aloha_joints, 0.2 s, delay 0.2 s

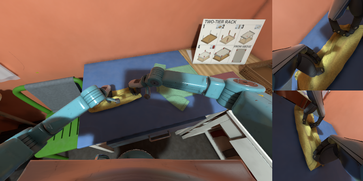R joints 72 24 -87 92 57 -46 13, 496 7 798, 0 0 -100, 51 86 0, 0, tips 16 41 122, 20 53 124, 4 56 124. L joints 31 32 -47 121 7 -90 59, 458 158 799, 0 0 -100, -99 -11 0, 25, tips 15 -28 124, 21 -68 126, 4 -68 125. Torso joints 272. Base. Head 0 55. Camera 154 0 1315, 57 0 -82, 0 -100 0
[0.540, 0.563, -0.828, 2.108, 0.125, -1.564, 1.031, 0.26, 0.015, -0.028, 0.124, 0.021, -0.068, 0.126, 0.004, -0.068, 0.125, 1.252, 0.421, -1.519, 1.605, 0.991, -0.809, 0.235, 0.00, 0.016, 0.041, 0.122, 0.020, 0.053, 0.124, 0.004, 0.056, 0.124, 0.272, 0.000, 0.000, 0.000, -0.001, 0.959]

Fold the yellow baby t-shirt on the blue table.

[0.534, 0.566, -0.830, 2.116, 0.122, -1.565, 1.034, 0.48, 0.015, -0.014, 0.124, 0.021, -0.078, 0.125, 0.004, -0.078, 0.125, 1.234, 0.469, -1.519, 1.687, 0.947, -0.823, 0.277, 0.01, 0.015, 0.041, 0.122, 0.020, 0.053, 0.123, 0.004, 0.055, 0.124, 0.271, 0.000, 0.000, 0.000, -0.002, 0.958]
